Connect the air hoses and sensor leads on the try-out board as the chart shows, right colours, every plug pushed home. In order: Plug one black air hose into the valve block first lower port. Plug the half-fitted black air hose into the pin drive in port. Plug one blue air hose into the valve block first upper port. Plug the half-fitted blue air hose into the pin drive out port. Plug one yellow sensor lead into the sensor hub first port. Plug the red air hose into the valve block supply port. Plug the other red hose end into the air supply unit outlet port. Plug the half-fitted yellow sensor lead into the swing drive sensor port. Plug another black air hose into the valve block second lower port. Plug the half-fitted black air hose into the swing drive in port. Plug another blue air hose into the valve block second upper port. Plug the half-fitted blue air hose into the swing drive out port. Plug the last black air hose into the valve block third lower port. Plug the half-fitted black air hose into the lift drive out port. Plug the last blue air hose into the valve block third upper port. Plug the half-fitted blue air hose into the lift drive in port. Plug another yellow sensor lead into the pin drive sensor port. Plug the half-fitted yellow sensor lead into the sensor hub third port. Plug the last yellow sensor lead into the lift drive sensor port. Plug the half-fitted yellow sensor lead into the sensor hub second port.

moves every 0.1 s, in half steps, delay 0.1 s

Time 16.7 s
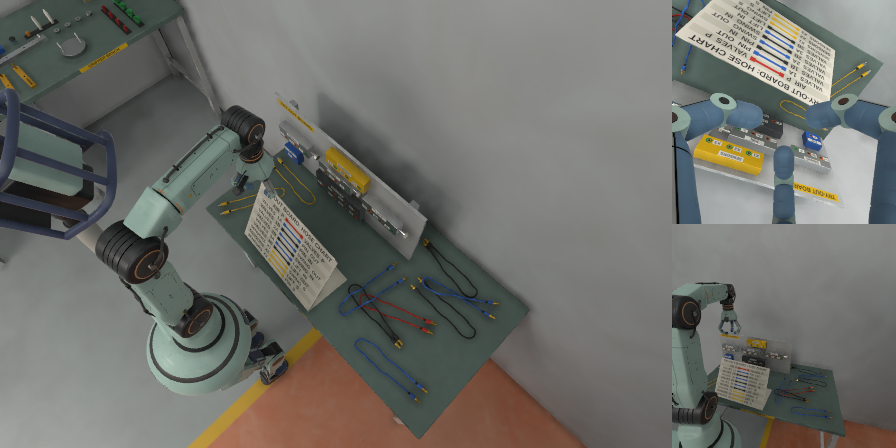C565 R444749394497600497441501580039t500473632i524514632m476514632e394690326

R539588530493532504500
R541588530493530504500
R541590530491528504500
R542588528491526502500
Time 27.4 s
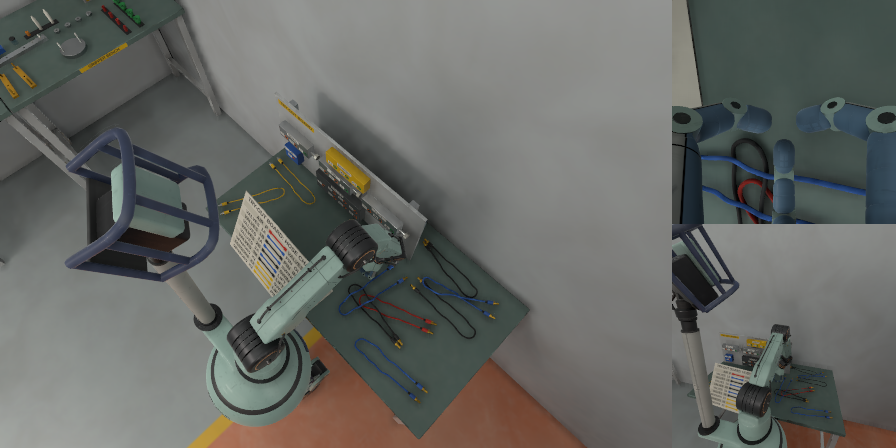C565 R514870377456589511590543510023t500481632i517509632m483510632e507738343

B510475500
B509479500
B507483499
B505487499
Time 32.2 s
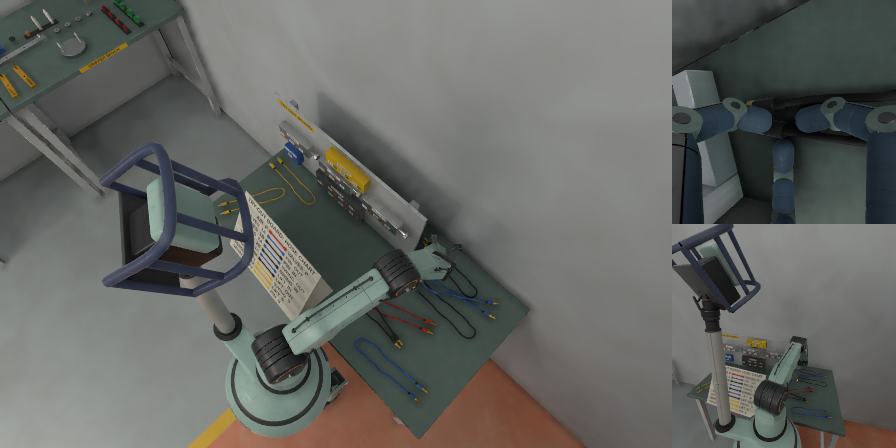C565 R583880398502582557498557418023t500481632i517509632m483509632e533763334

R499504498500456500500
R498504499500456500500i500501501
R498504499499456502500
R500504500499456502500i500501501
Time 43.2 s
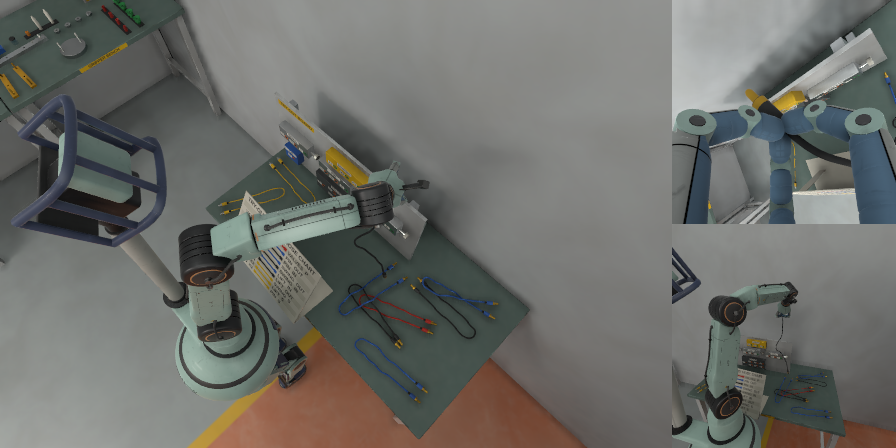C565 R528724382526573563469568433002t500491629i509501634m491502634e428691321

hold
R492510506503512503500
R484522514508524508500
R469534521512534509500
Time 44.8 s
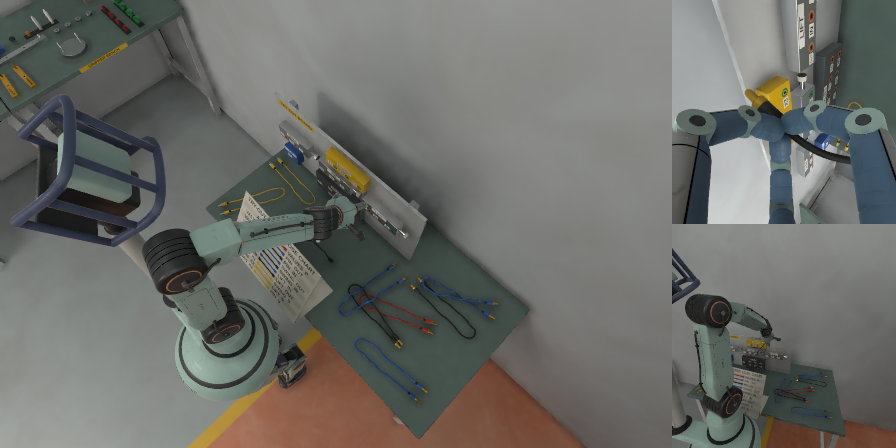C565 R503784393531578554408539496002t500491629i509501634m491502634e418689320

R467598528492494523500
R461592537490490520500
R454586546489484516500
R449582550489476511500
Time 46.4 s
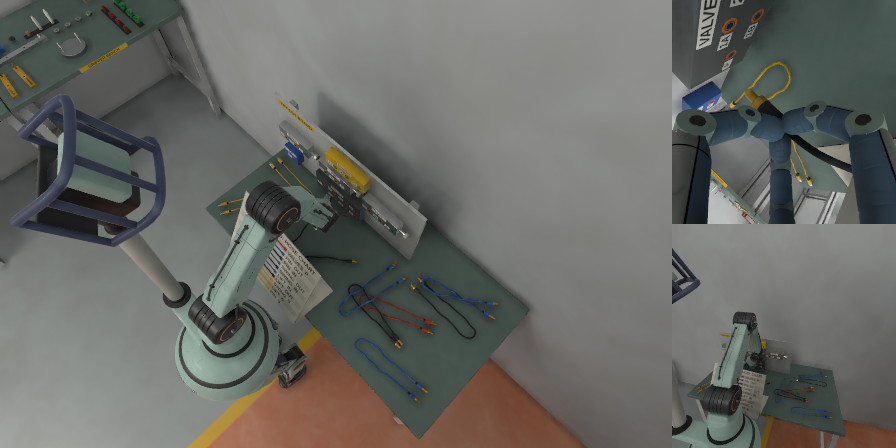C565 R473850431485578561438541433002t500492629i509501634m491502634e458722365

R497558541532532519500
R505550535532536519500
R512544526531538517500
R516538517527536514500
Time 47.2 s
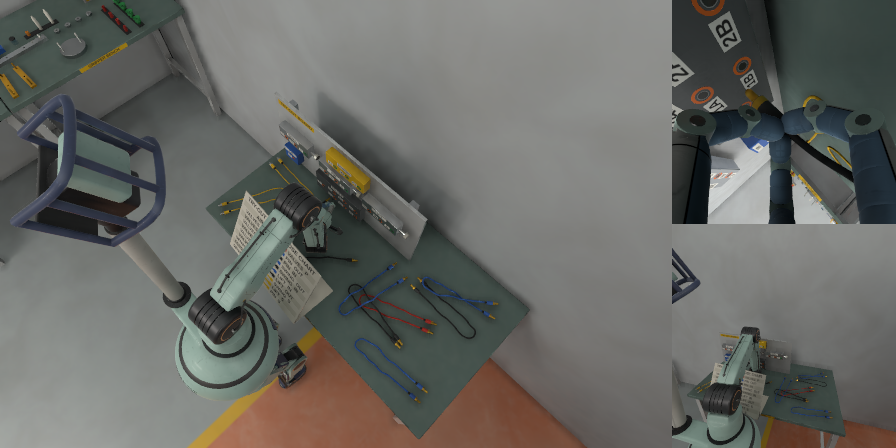C565 R476866440506550586411542482002t500491629i509501634m491502634e467748378

R507510498506510500500
hold
hold
hold
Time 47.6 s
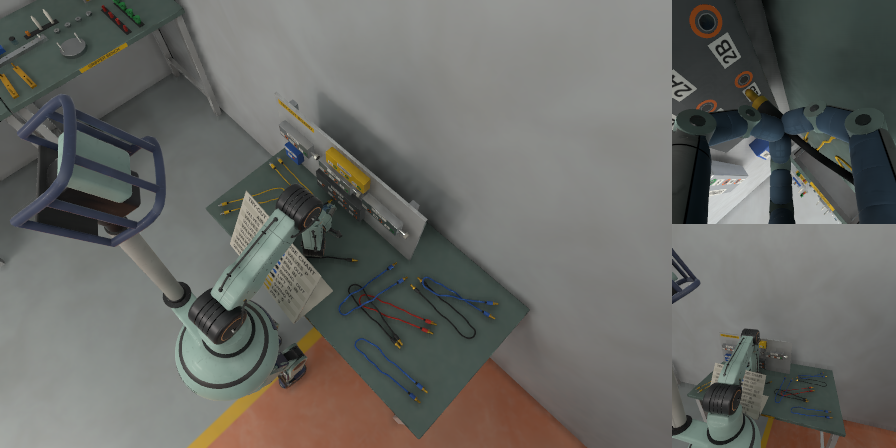C565 R477868440510547587411543487002t500491629i509501634m491502634e467751379

R505500504499496504500
R509502506496494505500
R510502509496492505500
R508502508496492505500
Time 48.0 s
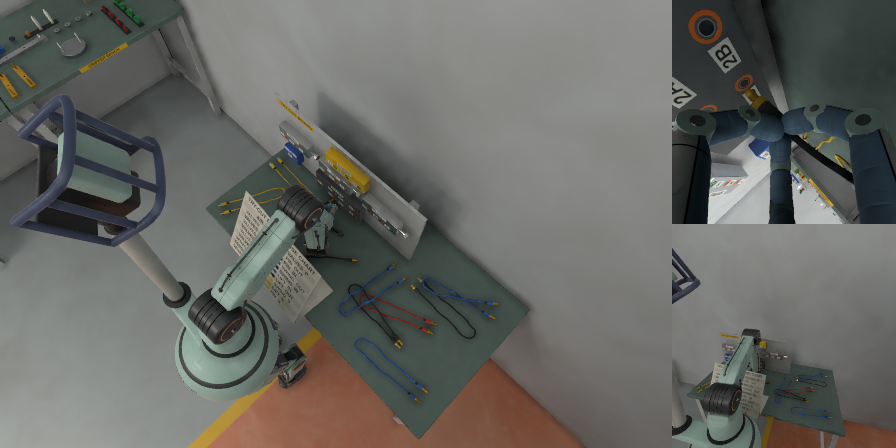C565 R478868442504549587410539482002t500491629i509501634m491502634e468750378

R507502504497494503500
hold
hold
hold
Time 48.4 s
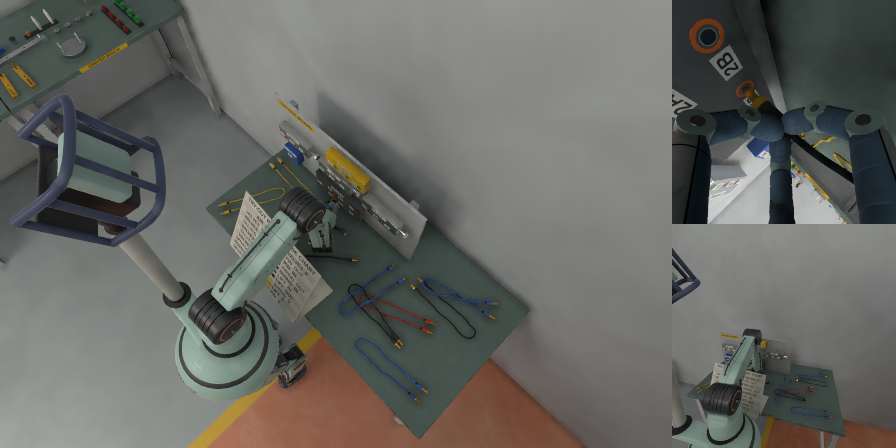C565 R479868442502550586410538480002t500491629i509501634m491502634e469750377

R499500502498500501500
R499498502498502501500
R503498505499502502500
R508500508
R513500512502502499500
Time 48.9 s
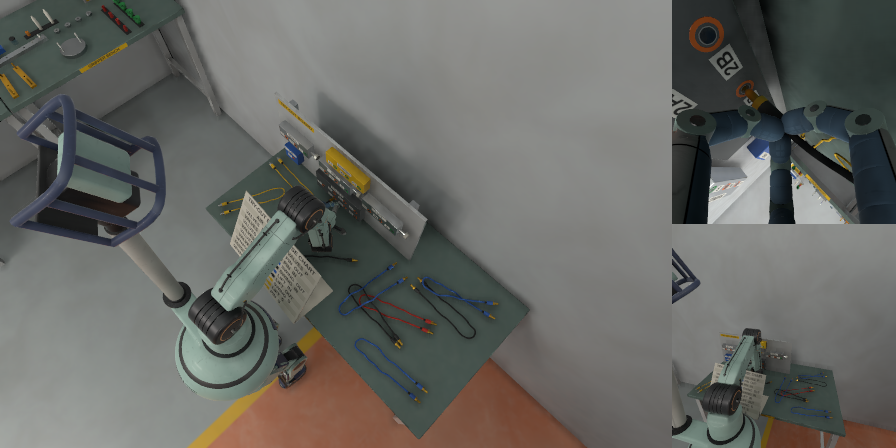C565 R480868443502551586409537480002t500491629i509501634m491502634e469750377

R515500514504506495500
R519498520506510493500
R521500520505510495500
R525498523m515494490
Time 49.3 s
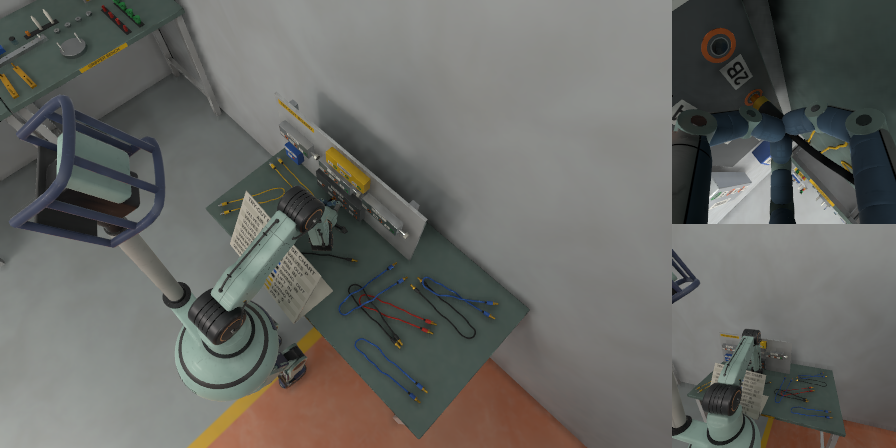C565 R482868444507549587410540485002t500493629i509503634m491503633e468752378

R524498525503504497500t500502499i485493490
hold
Rt500500501i487494493m512494493
Rt500497502i491496496m508496496
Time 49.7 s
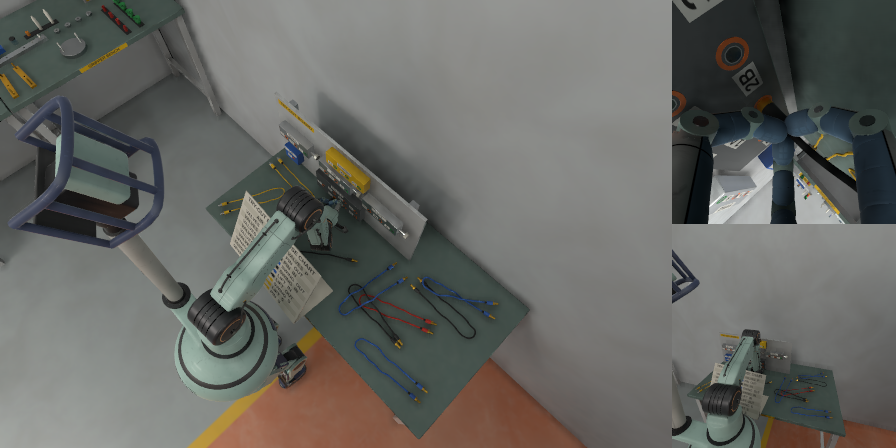C565 R483868445510548587410541487002t500494629i509504633m491505633e468752379

hold
R514502518
R506502510m509495496
R498500501
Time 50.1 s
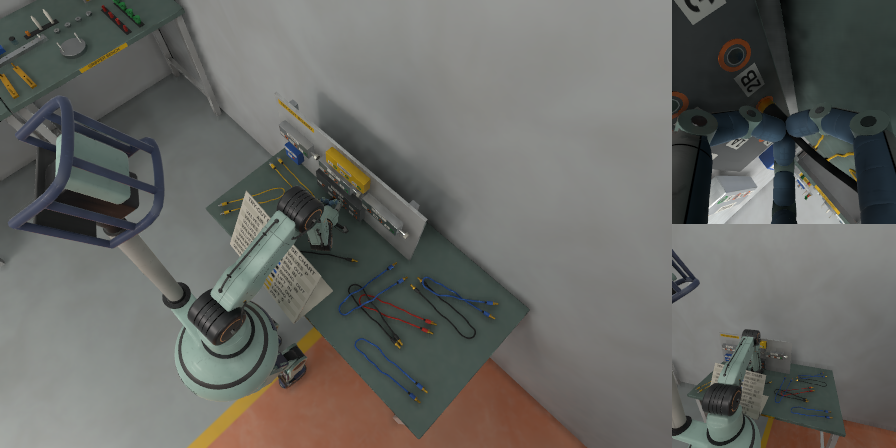C565 R483868445510548587410542488003t500492630i509505634m490505633e468752379

R496500499500500500500
R496500499i491496495m508496495
Rt500497501i495499496m504499496
Rt500493502i502504498m497504498
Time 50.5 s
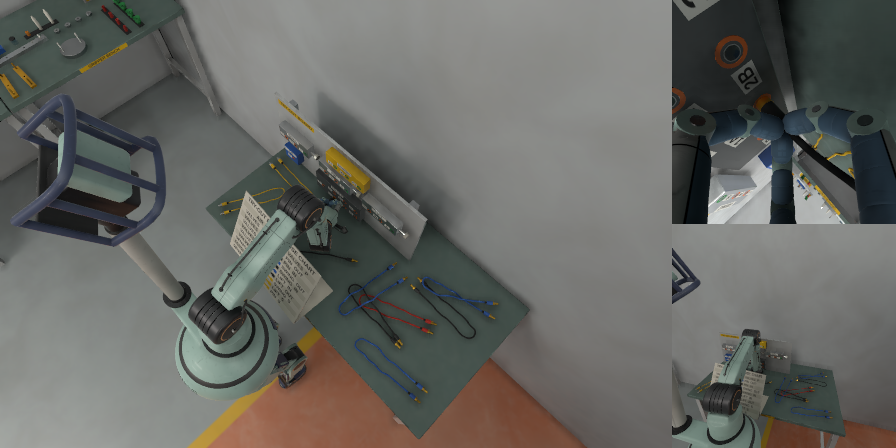C565 R483868445510548587410542488003t500491630i509502634m491503634e468751379

Rt500490502i507507498m493507498
Rt500491502i508508499m492507499
Ri508506500m494505501
Ri503502501m497502501
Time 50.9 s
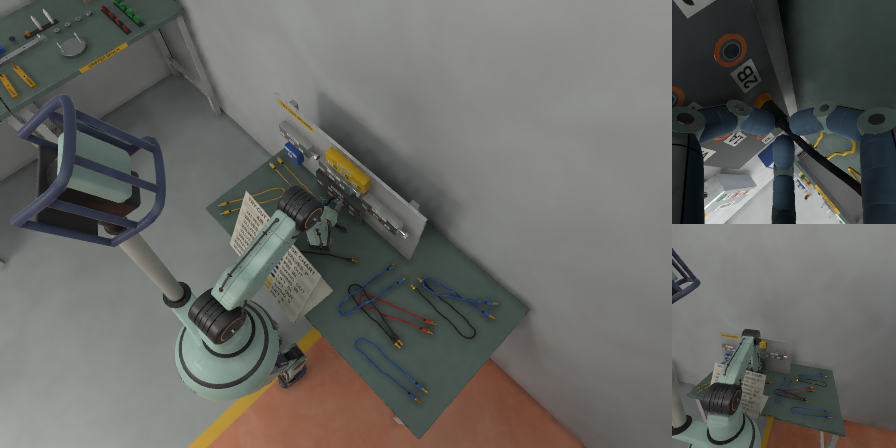C565 R483868445510548587410542488022t500481632i516510632m484509632e468751379

hold
hold
R500496494
R501492488t500501500
R503486480
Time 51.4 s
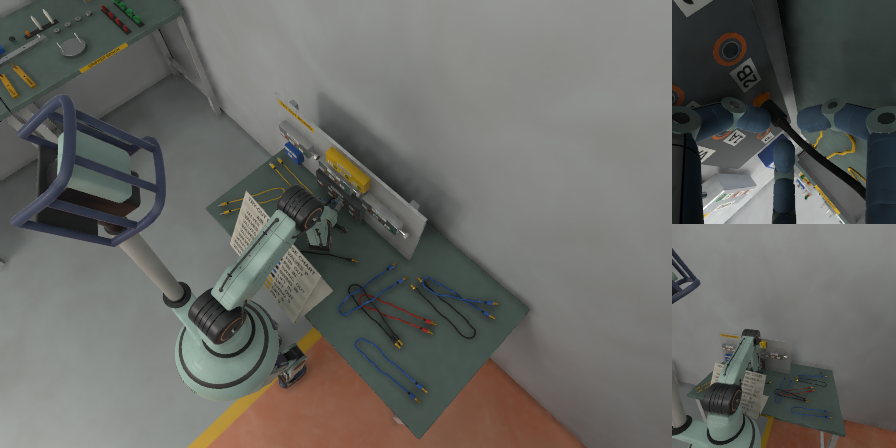C565 R483867444510548587410542488023t500480632i517510633m483510633e468750378

R504482472
R503480468
R502482471
R501488482
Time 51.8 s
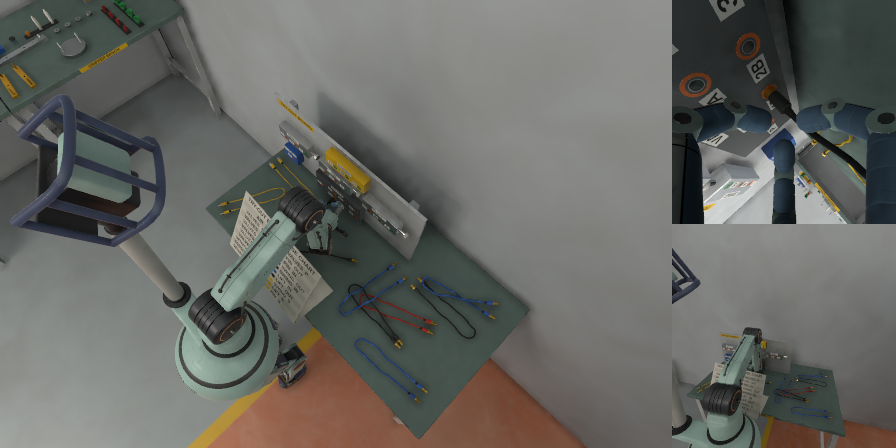C565 R483863438510548587410542488023t500481632i517510633m483510633e470746374

hold
hold
hold
R502494492493492496500
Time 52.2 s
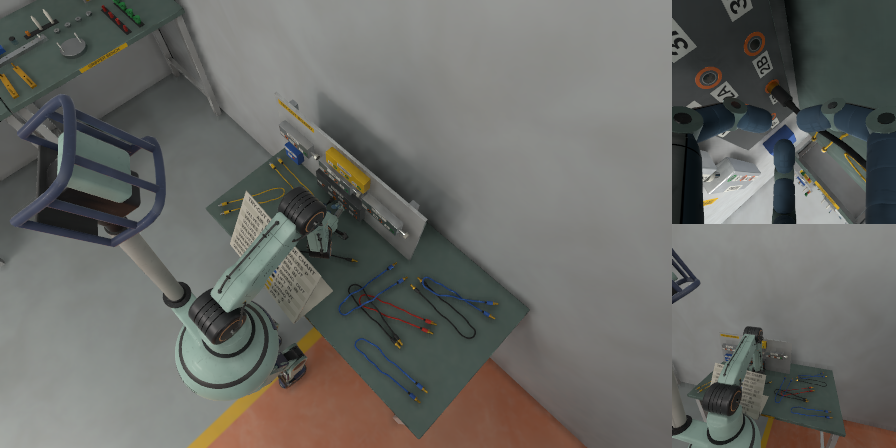C565 R483862436510548587410542488023t500481632i517510633m483510633e470746374

R503490482484480489500
R503488474476470481500
R502490469472462474500
R501494467472454467500
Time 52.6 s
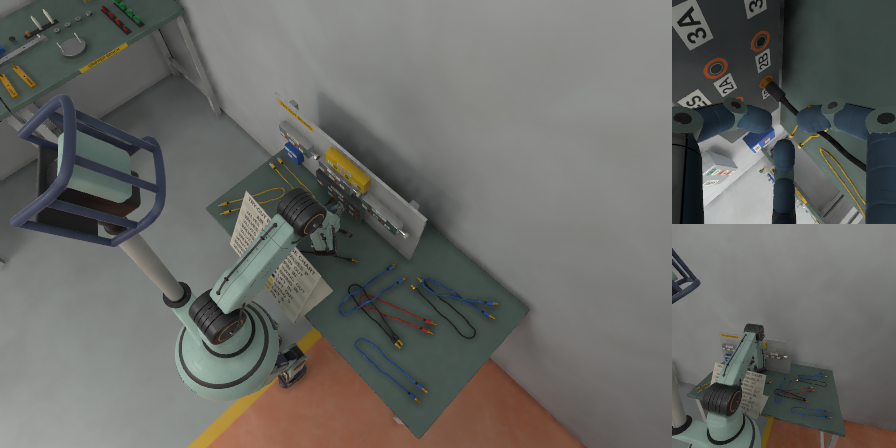C565 R483860431500560580421549463023t500481632i517510633m483510633e470737368

R500498469473450464500
R502500471475446462500
R500504471479442461500
R499506473483442462500
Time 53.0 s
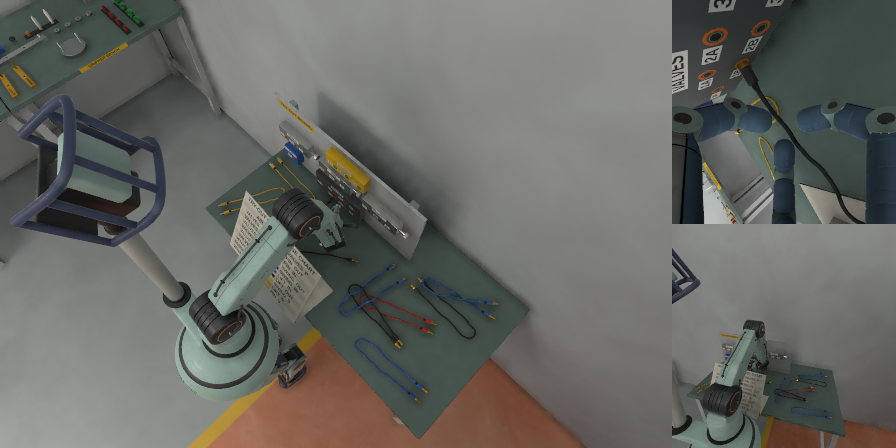C565 R483861424490575566460557429023t500481632i517510633m483510633e468731364

R498506477485440463500
R500506477485438463500
R500508477487438465500
R501508480488438468500
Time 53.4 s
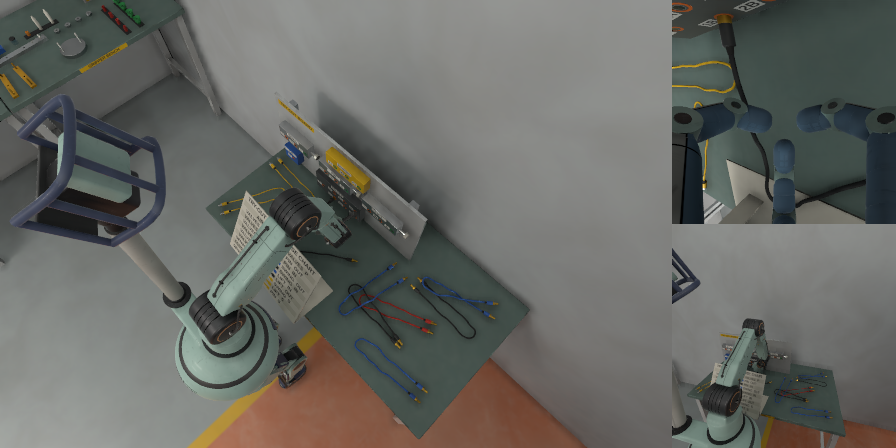C565 R483863418484585550518552417023t500481632i517510633m483510633e467729363

R501508480490434468500
R501508482490434468500
R503508482492434469500
R503506482493432471500
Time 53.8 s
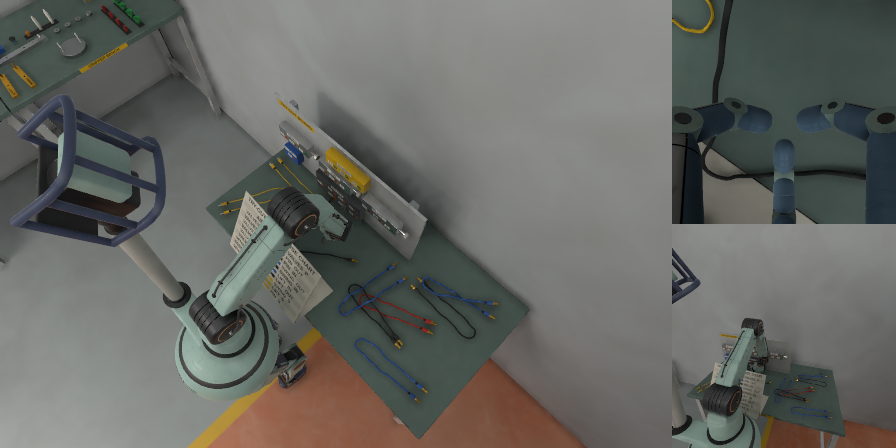C565 R484865413484592536568537436023t500481632i517510633m483510633e466729364

R505506481491432473500
R505506483490432475500
R505506483492432475500
R507506483492430477500
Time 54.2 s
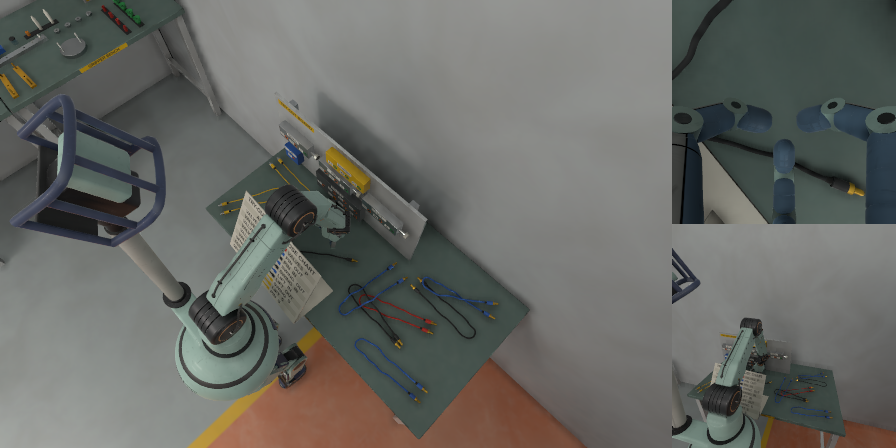C565 R485866409487597523596518479023t500481632i517510633m483510633e464728365

R507504483491430479500
R507504483491430481500
R507504483491432481500
R507504481488430482500
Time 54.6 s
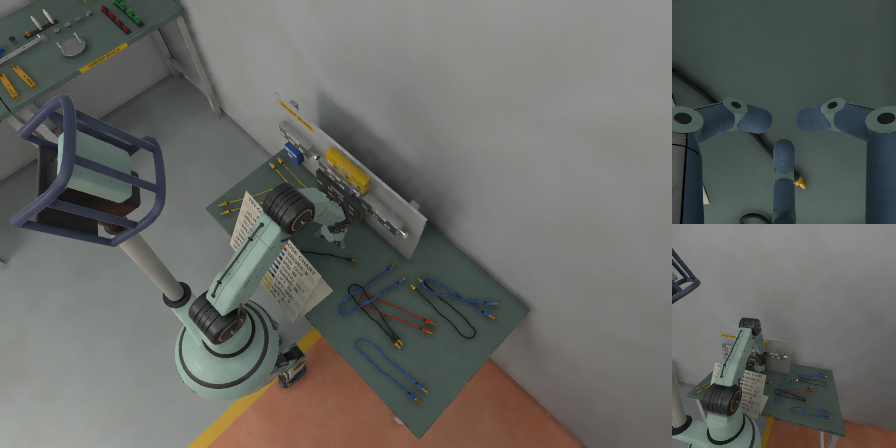C565 R487867406492599512597505524023t500481632i517510633m483510633e463728367

R509502482486430484500
R509502482485430486500
R509502482485430488500
R511502482485428488500
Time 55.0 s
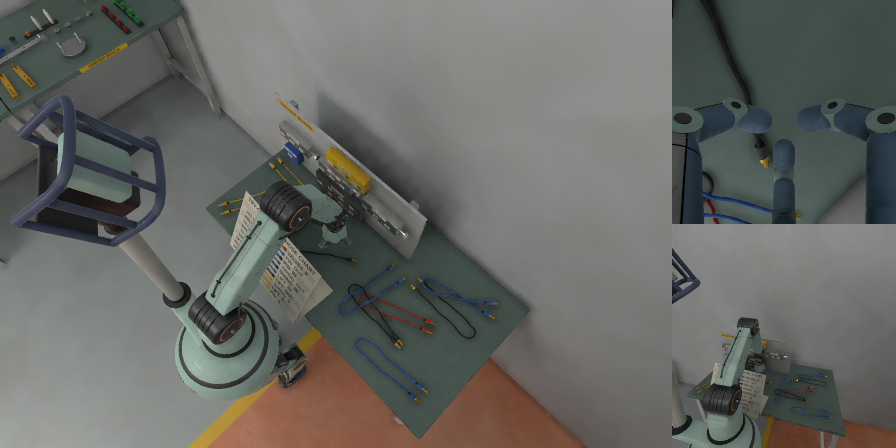C565 R489867401501600498567501575023t500481632i517510633m483510633e461728369

R511502482482430489500
R511502482480430490500
R511504482478430490500
R511504482477432492500
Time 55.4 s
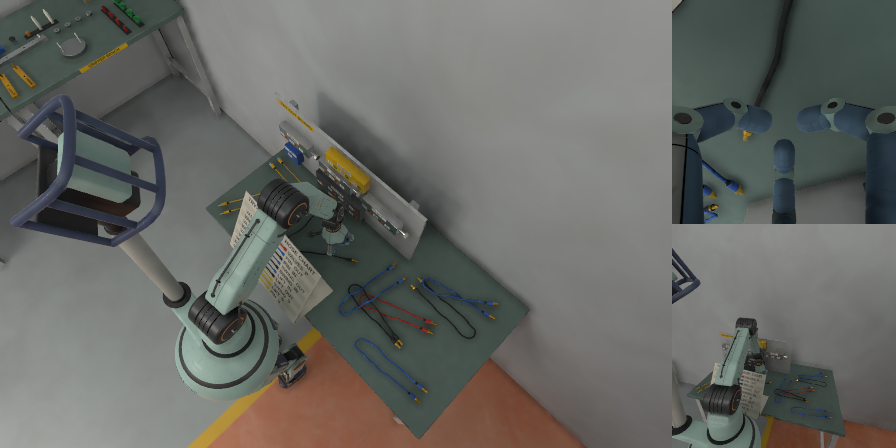C565 R492868397512598487520511597023t500481632i517510633m483510633e459729371

R511506482475432493500
R511506482473432493500
R512508485473434493500
R512510485471436494500
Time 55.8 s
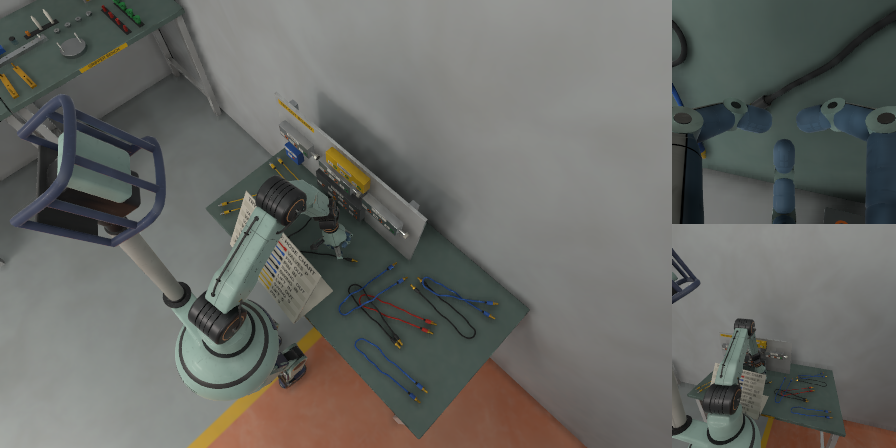C565 R495869393524595478477527593023t500481632i517510633m483510633e457731375

R512514487469436494500
R511516489469440494500
R511516491471448494500
R508516492474458495500
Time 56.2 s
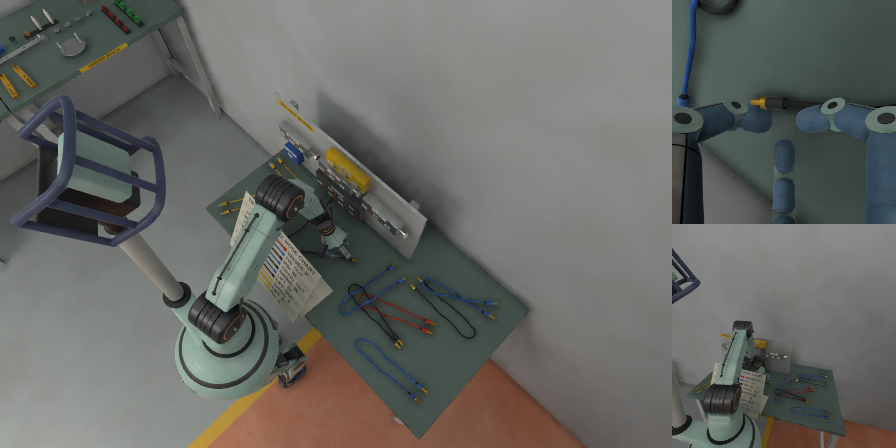C565 R497872390539588471442547566023t500481632i517510633m483510633e456736379

R508516494479466494500
R505514495483476495500
R502510499488484497500
R502504501494492498500
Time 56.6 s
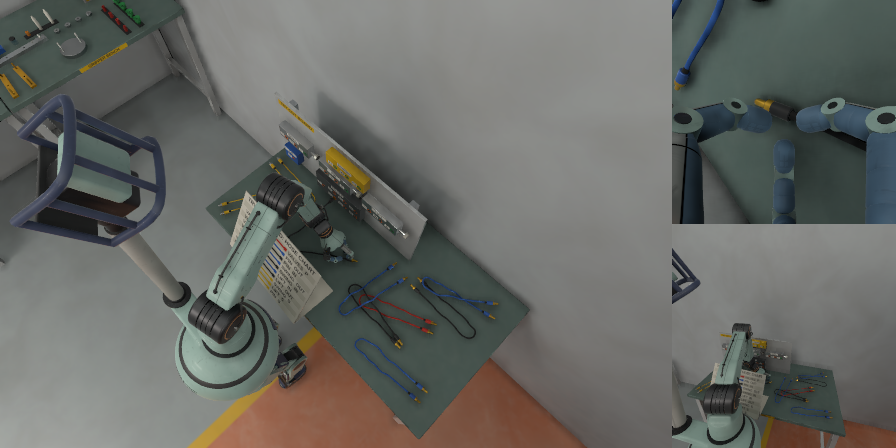C565 R499875389548582469431557545023t500481632i517510633m483510633e455741383

hold
hold
hold
R507508496501502498500
R516518494
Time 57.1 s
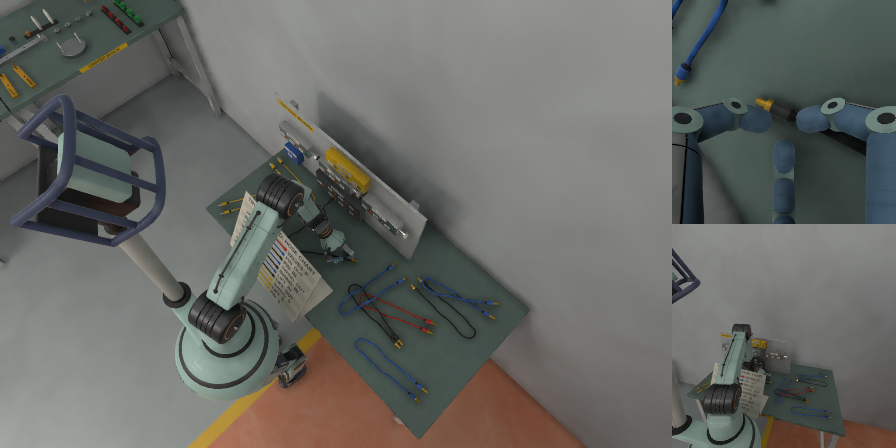C565 R499875389548582469431557545023t500481632i517510633m483510633e456742383

R512520495498502499500
R504518499
R500516500
R500516500
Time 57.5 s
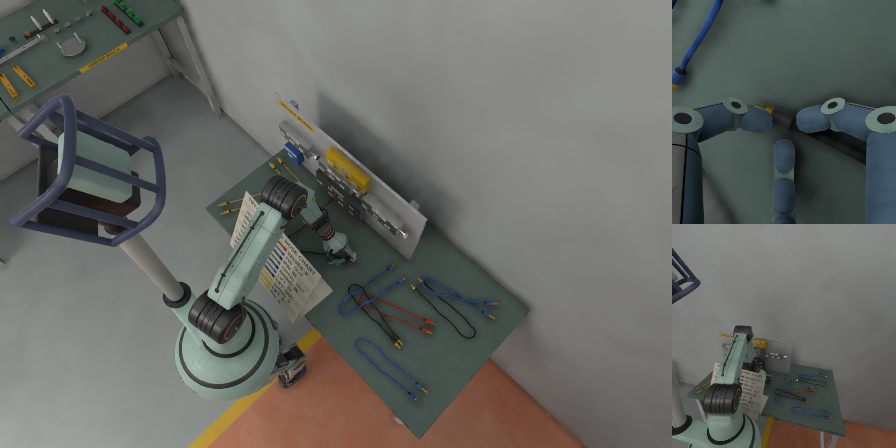C565 R501880389548581467432558545023t500481632i517510633m483510633e457746384

R500510500502498501500
R502508499500494500500i500501500
R502508499500480500500i500502500
R503508497501464498500i500503501m500503501
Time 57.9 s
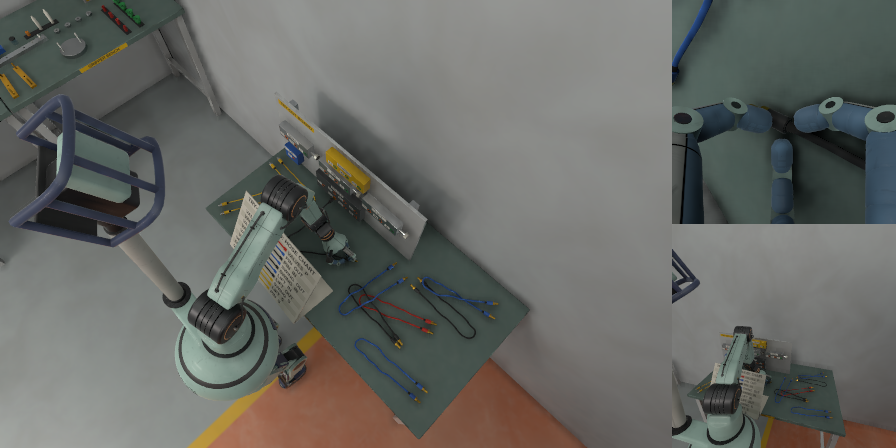C565 R501880389549582471429557541021t500481632i516508631m483507632e457745384

R503508497501456498500m500504501
R501508496500456500500m500504501
R501508498500472500500m500505501
Ri503503503
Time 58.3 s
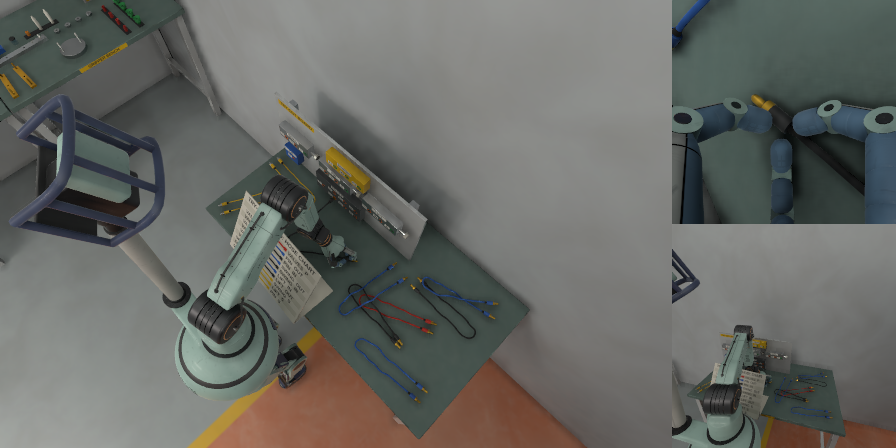C565 R501880389555582485421557522020t500481632i514508631m483507632e458743382

Ri504504503m501506501
Ri505504504
Rm501506502
R503514497499502498500i505504504
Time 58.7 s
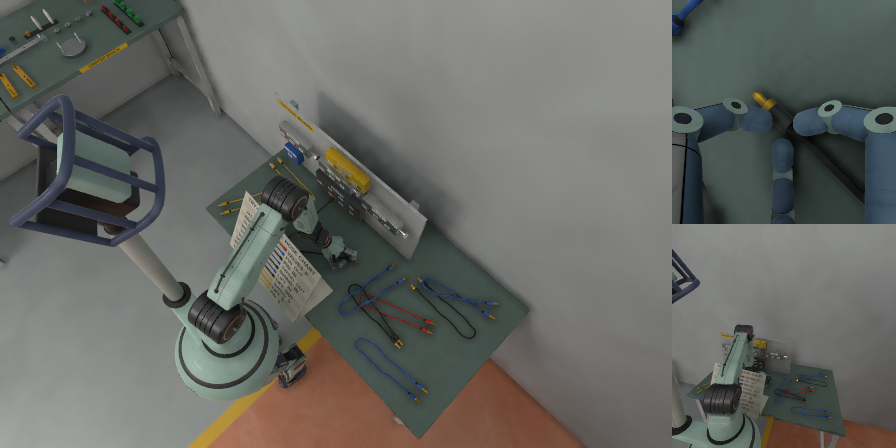C565 R501880389555582486420557521020t500481632i515509632m483509632e458743382

R505520497499506498500t500505500i499500503m504501501
Ri498499501m504499500
Rt500505500i496500501
Rt500499500i495500500m504499500
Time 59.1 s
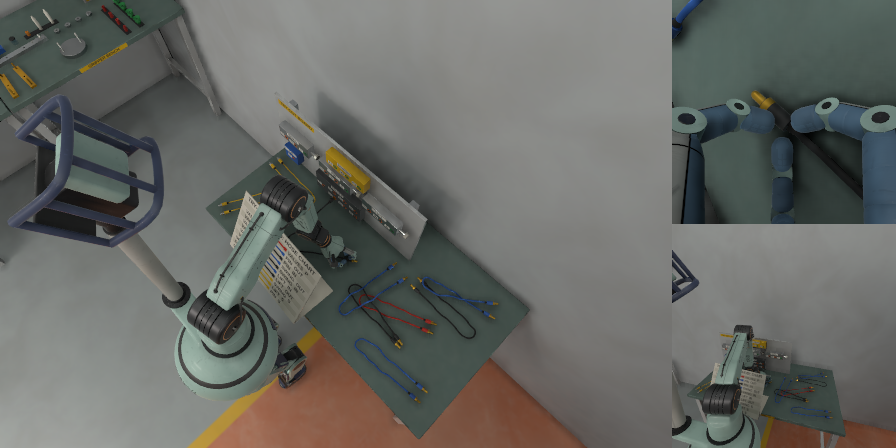C565 R501881389555582484421557523016t500483632i514506632m486506632e458743382

Rt500499500i500502500m505499500
hold
Rm505500501
Rt500500501m505501501
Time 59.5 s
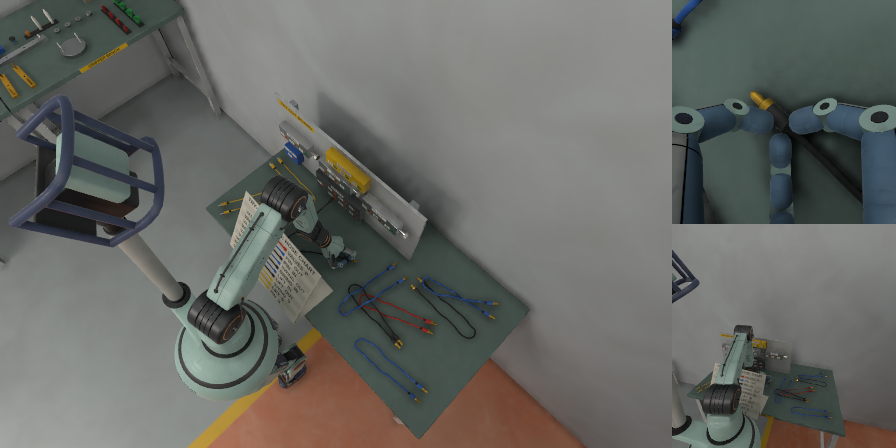C565 R501881389555582484421557523013t500482632i514505631m489503632e458744382

Ri501503502m505500501
Rm505500500
Rt500501500i499503501m503502499
Rt500503499i497501499m505500496
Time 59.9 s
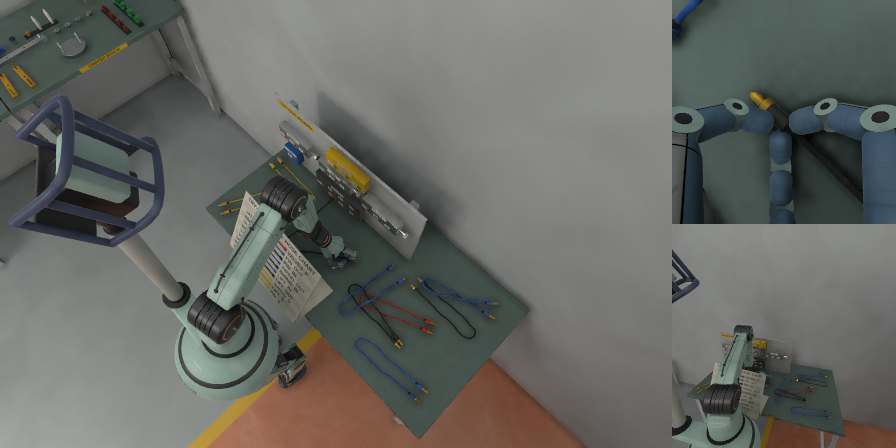C565 R501881389555582484421557523012t500482632i514505631m490502633e458744382

Ri496501499
R507512498
R505506497
R505496497
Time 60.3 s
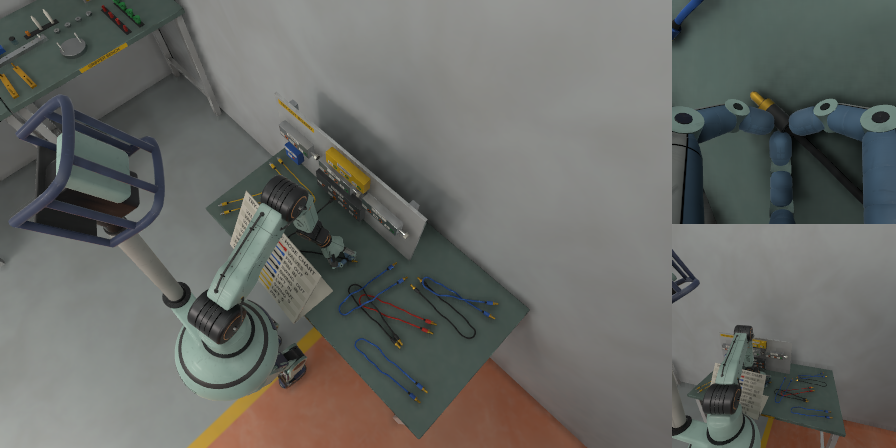C565 R501881389555582484421557523011t500483631i513506630m490503632e458744382

R504486499
R502476501t500502500i496499499m505499498
R500472500t500503499m506498497
R500482500t500503499i495498498m507497497
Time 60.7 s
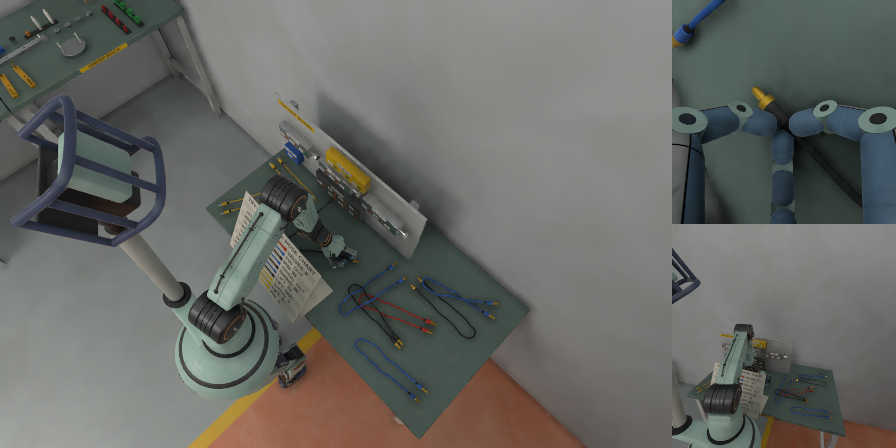C565 R502876389555582484421558523008t500486631i512506631m492503632e457740381

Rt500503499i494498497m507497496
R500500500m507497495
Rt500502500i493498497m508497495
hold
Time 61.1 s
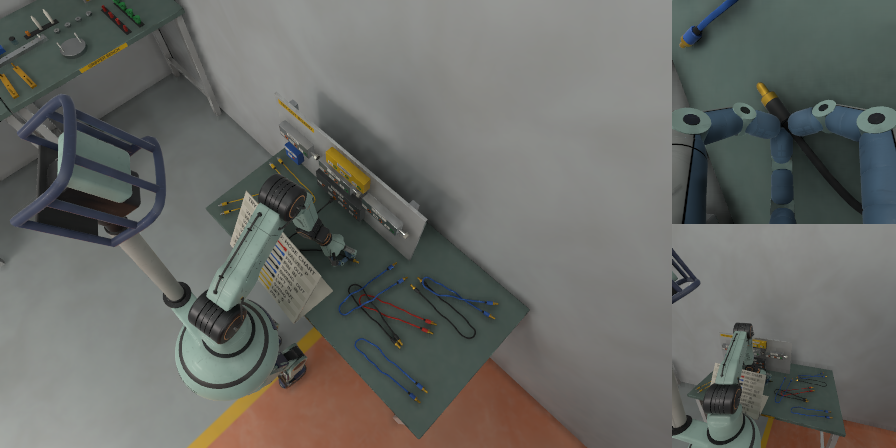C565 R502876389555582484421558522006t500488630i512506631m493502632e457739380

Rt500502500
R500502500501502498500t500503498i491497495m510497493
R502510499498510493500t500505497i489495493m512495491
R505518495495516488500
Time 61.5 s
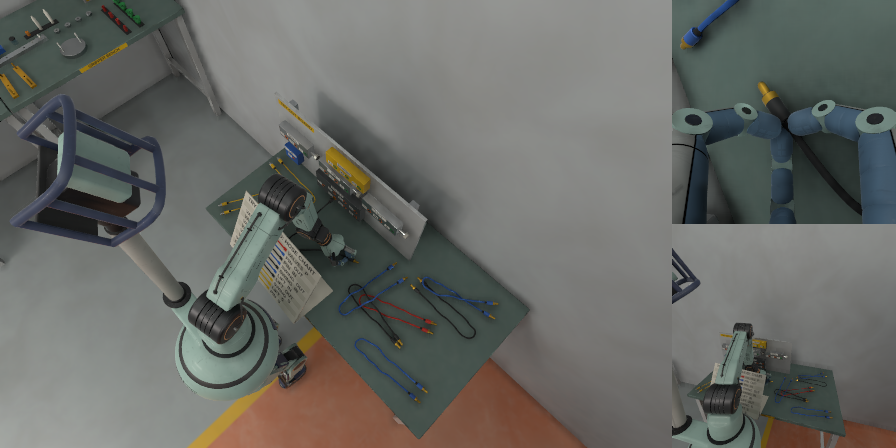C565 R502877388557580480425561526004t500490629i512504632m493501633e457741381

R505522495494520486500m513495491
R505520497495520486500i489496493m513496491
R502512499496514491500t500501500i493498496m508499494
R500504500t500495502i500503499m498504498
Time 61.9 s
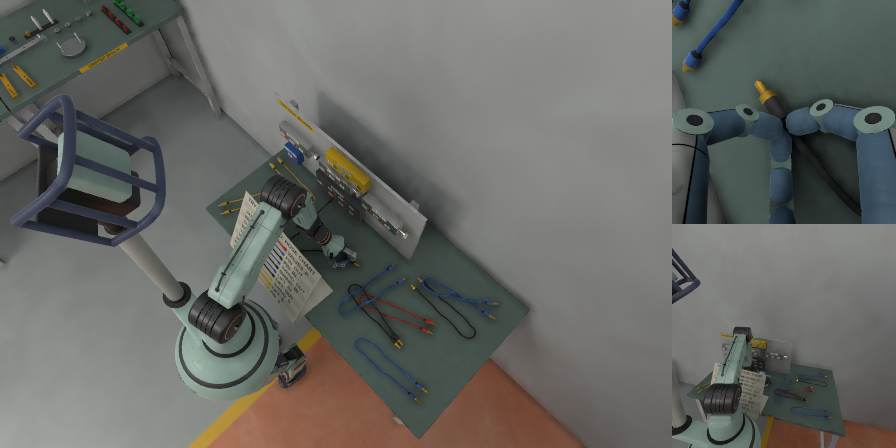C565 R503880387561574471433567532004t500490630i512504632m493501633e456748386

Rt500491503i504505501m491508500
Rt500490503i506506501m490509500
Rt500494502i506506502m491507501
Ri505505502m494505501
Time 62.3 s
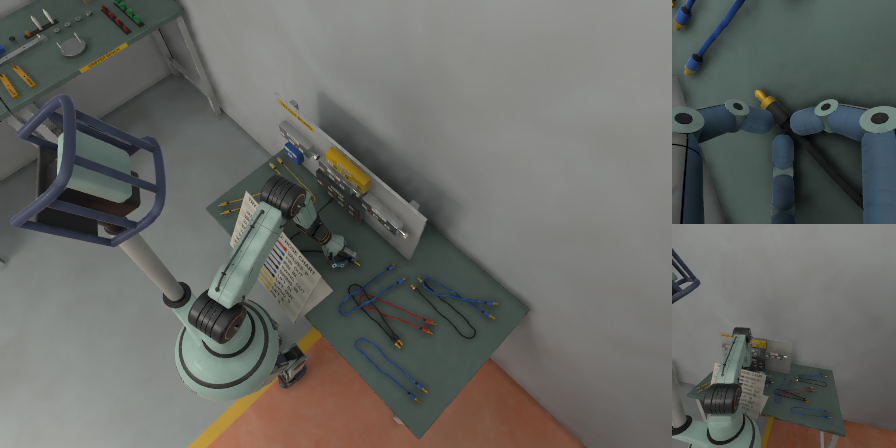C565 R503880387561574471433567532020t500480633i516508632m485508632e456748386

Ri504505502m495504501
R500502500501500502500i504505501m496504501
R500494500505500512500
R500484500509500521500i503504501
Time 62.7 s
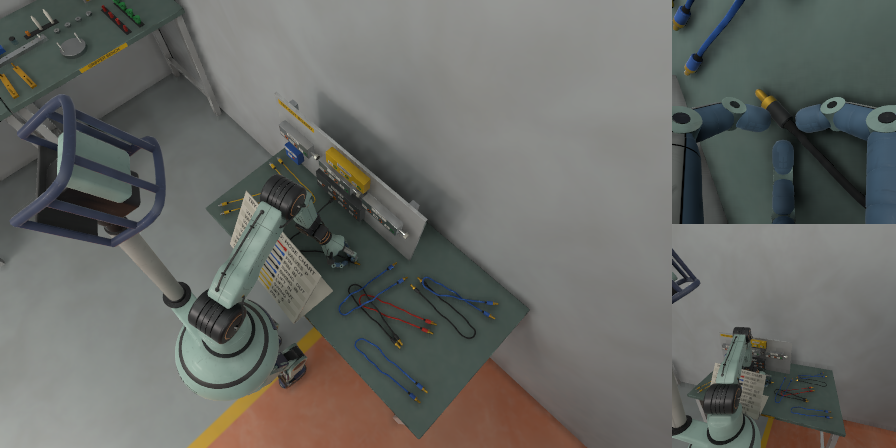C565 R503879388556578473429562533027t500480633i519512633m481511632e457746385

R495478505508500517500i500501501m500500501
R491480512i498498500m502498500
R491488512
hold
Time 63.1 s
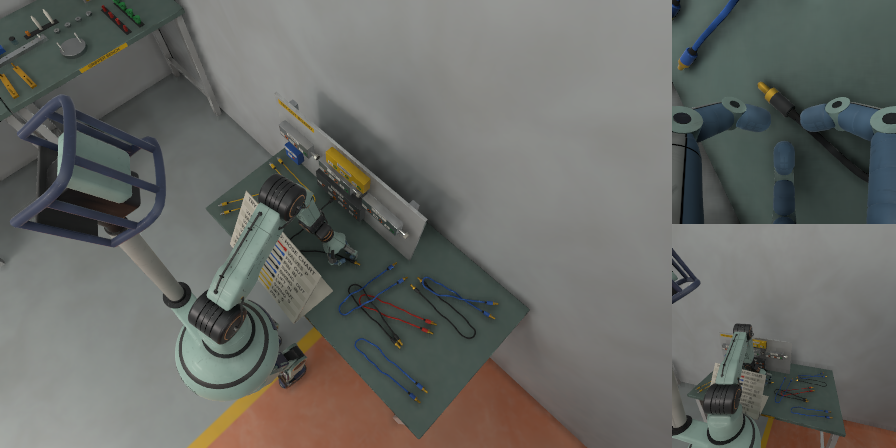C565 R501875390552582475426558535025t500480633i518511633m482510633e456741382

Ri499499500
Rm501500500
hold
hold
R505504495
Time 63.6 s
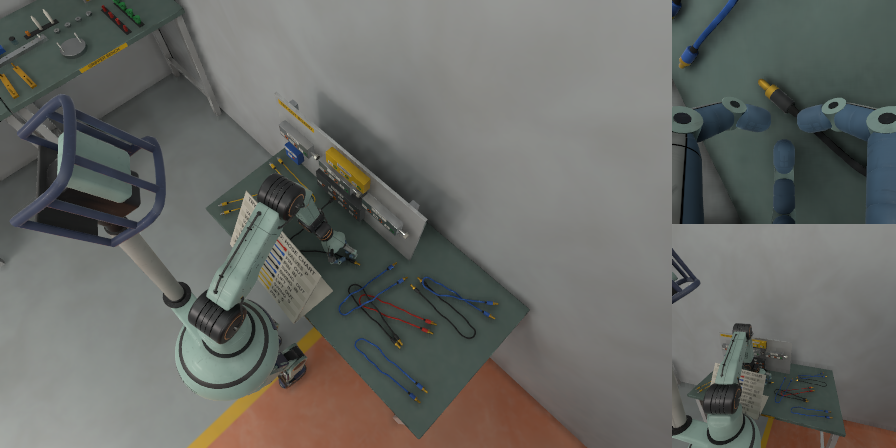C565 R502875389552582475426558535024t500480633i517510633m483510633e456740382

R511508491
R514508487502500501500
R511508489
R506512493
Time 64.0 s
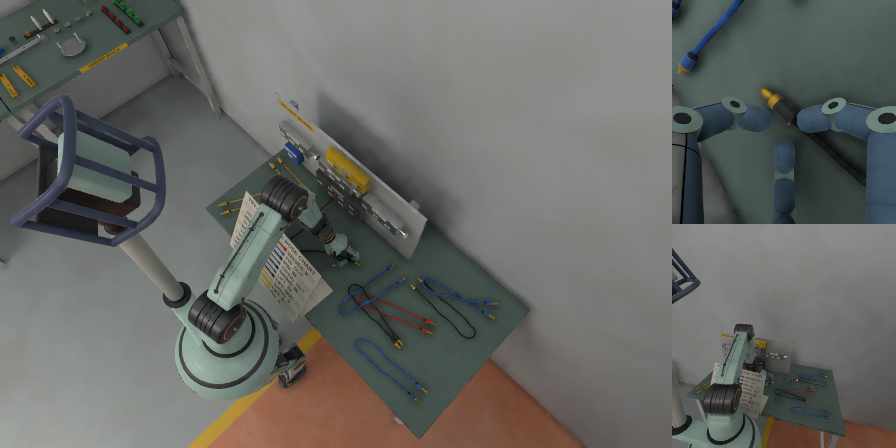C565 R504877387552582476426557535024t500480633i517510633m483510633e458741381

R502516499
R500518500
R500518500
hold
